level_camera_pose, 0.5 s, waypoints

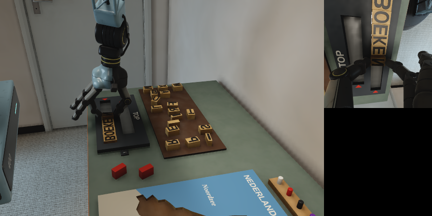R -184 496 837, -14 99 -1, -96 -13 -24, 36, tips 0 -31 176, 30 107 170, 0 28 178, -30 114 166. Camera 536, 0 50 87, 100 -1 0
R454624459486599499404487476036t500500500i500500500m500500500r500500500

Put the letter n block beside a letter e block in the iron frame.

R454625458496600502403496477021t500503499m500495499
